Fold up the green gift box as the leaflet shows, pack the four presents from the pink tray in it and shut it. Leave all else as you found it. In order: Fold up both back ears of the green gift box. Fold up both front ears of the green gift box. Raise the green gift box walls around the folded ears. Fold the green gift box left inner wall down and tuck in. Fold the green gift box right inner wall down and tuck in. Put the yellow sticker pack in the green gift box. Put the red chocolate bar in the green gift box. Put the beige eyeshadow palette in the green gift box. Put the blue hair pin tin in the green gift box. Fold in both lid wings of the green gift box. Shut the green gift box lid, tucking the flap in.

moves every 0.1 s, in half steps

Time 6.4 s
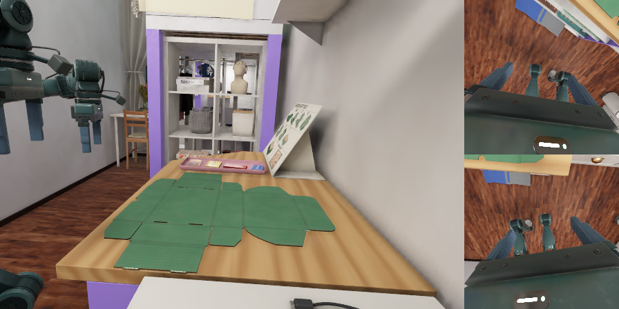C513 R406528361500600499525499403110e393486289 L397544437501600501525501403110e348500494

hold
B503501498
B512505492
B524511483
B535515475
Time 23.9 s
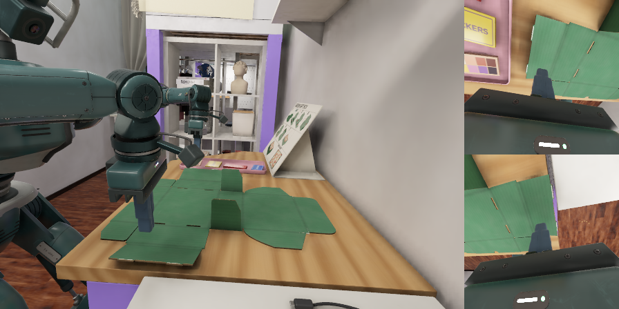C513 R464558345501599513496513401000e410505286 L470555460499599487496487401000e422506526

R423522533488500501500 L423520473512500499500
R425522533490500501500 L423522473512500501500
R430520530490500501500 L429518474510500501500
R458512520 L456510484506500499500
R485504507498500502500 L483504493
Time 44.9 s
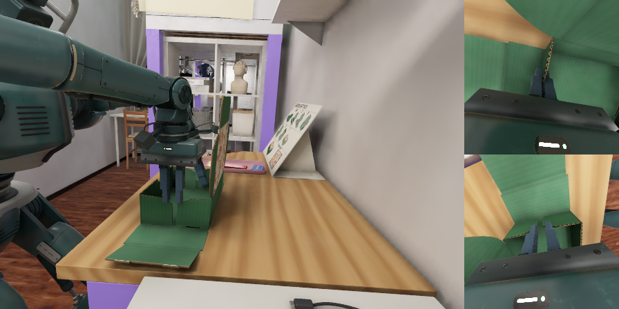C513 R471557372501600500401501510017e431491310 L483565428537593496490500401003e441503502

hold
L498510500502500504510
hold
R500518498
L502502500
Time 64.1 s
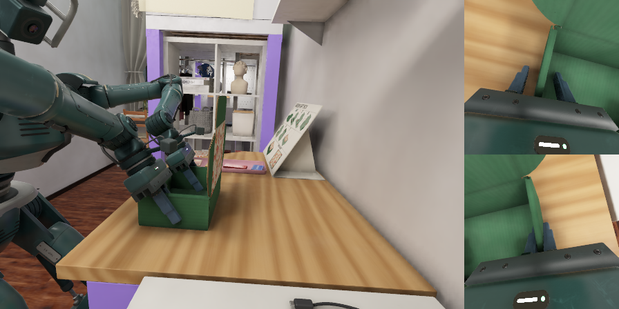C513 R474567373557582495494498400009e430495308 L480567428556583502497505400050e442497498

hold
hold
hold
R501530494492504501508
R501530494490504501500
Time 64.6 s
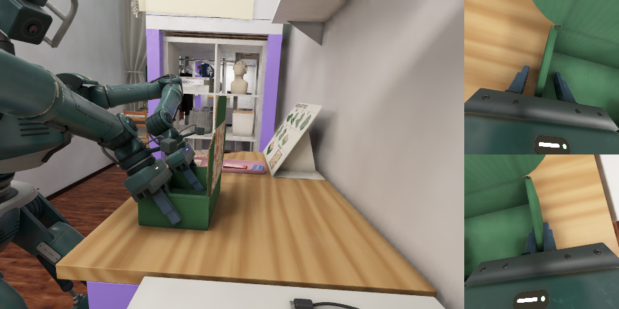C513 R474567373557582495494498400009e430495308 L480567429556583502497505400050e442497498

R501532494488506499500
R501530494488508499508
R501528492484510499500
R501528490482512500508
R501528490486512499508
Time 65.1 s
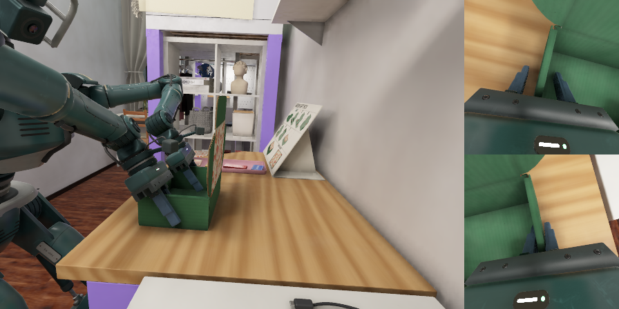C513 R474568373556582489492493401013e432494311 L480567429556583502497505400050e442497498

R501528492490510499508
hold
R501526494492506499508
R501526494490506499537 L501514506500500498540
R501528492488508499500 L495494509508494499540
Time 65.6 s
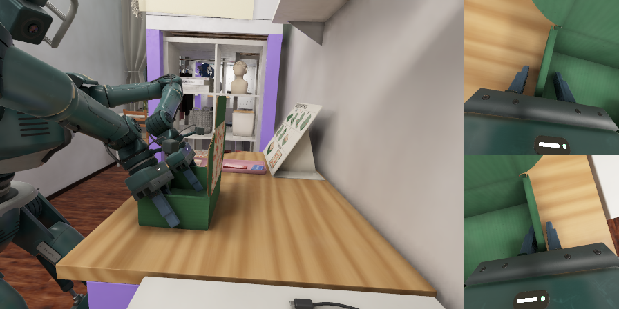C513 R474568372555582485489489401024e433494313 L480567429556583502497505400050e442497498

R501526492488510497500 L489468513514490503540
R501524490488510495500 L492446503505496514539
R501524490486510495500 L495438494492504527500
L496440498487506533500
R502520496496504496500 L495444509487506535500
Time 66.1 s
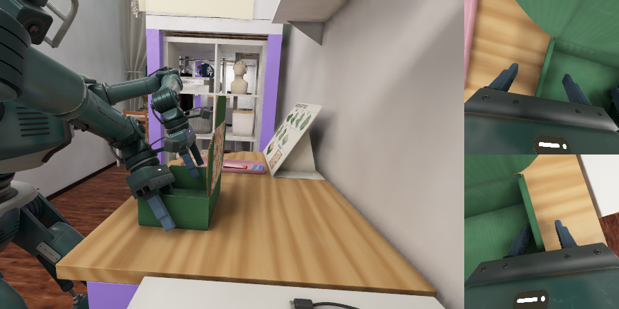C513 R473569371553581476484482403052e435494316 L477554430540591504498505400095e439490500

R502498500506498499500 L493456531491506537500
R502470504514492505500 L491472557495506537500
R501444508517490512500 L491482579499504534500
R497436508518492522500 L493492597501504532500
R496442504518498526500 L501506602502504526500e468516547
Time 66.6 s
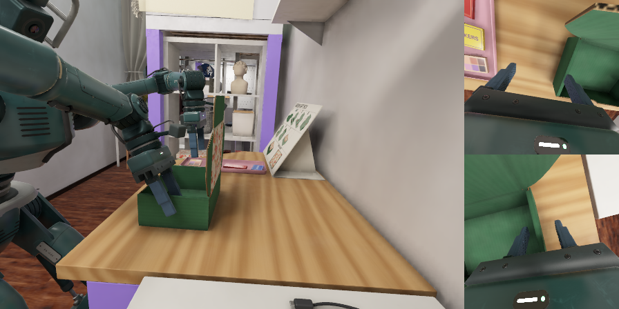C513 R473559372544589490492493401052e429490308 L475546448508600499492500400098e431492513

R496448500520502526500 L509516602502502518500e468516543
R495456494524506524500 L517522603501502510500e466516541
R497464488526512522500 L523526602
R498472482524518520500 L525528602502502500500
R498480478524520516500 L525530600502502500500
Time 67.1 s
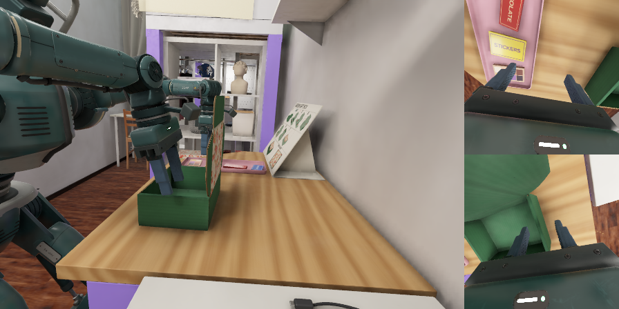C513 R472547369523597508482513402052e422490300 L481551476500600499490499401098e422497524

R498482478523522514500 L527528596
R498482478524522516500 L524526588500502500500
R498484478524522516500 L515516555
R500484478524522516500e476510476 L506506522
R502482478523522514500e476508478
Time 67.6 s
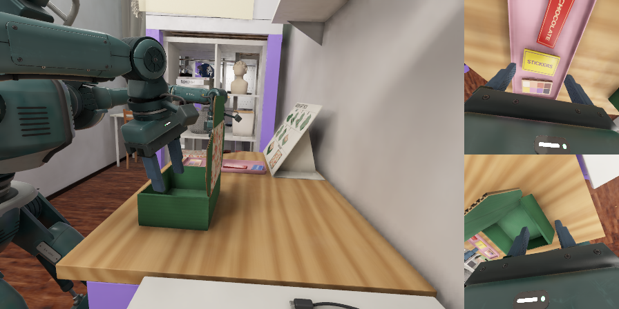C513 R471542363513595527459530414052e415493292 L486556494499600499488499401098e418501528

R502480478523522514500e476508480
R502482480524522516500
R504480482522522516500
R506480481520522518500
R508482481522522518500
